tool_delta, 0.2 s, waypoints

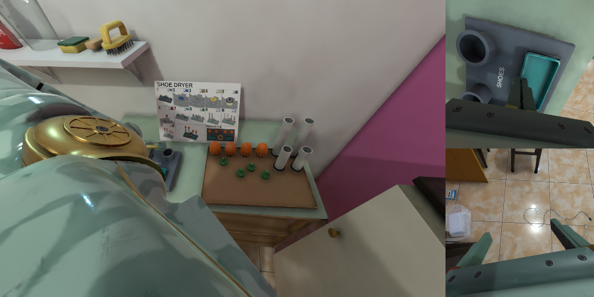R 94 874 -595, -4 81 -59, -97 -16 -16, 110. L -294 538 365, 2 99 12, -6 12 -99, 2. Base. Head 50 49. Camera 1389, 0 75 66, 100 0 0

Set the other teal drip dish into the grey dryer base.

R500500499500499500500 L500503502496499500498 B500500500
